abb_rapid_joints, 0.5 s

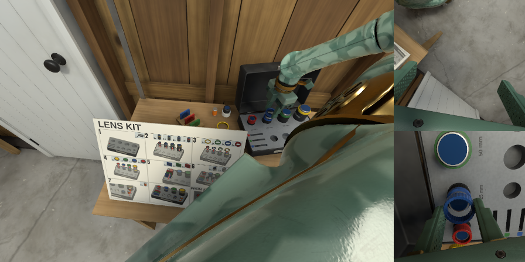R joints 18 99 -62 97 109 -50 -53, 247 -588 907, 0 1 -100, -90 44 0, 38. L joints 80 62 -66 127 139 -131 94, 363 267 1127, 0 1 -100, 30 95 1, 110. Torso joints 417. Base. Head -42 55. Camera 95 -49 1444, 43 -38 -82, -67 -74 0
T_ROB_R: MoveAbsJ [18.4,99.2,-61.9,96.8,109.5,-49.6,-53.4], vmax, fine, tool0;
T_ROB_R: g_MoveTo 38.5;
T_ROB_L: MoveAbsJ [79.8,61.8,-65.8,126.5,139.2,-130.7,93.7], vmax, fine, tool0;
T_ROB_L: g_MoveTo 110.0;
Set_torso [417.4];
Set_base [0.0,0.0,0.0];
Set_head [-42.0,55.0];

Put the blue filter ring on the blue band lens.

T_ROB_R: MoveAbsJ [18.1,98.6,-62.0,96.5,108.4,-49.2,-53.4], vmax, fine, tool0;
T_ROB_R: g_MoveTo 28.6;
Set_head [-41.9,54.9];
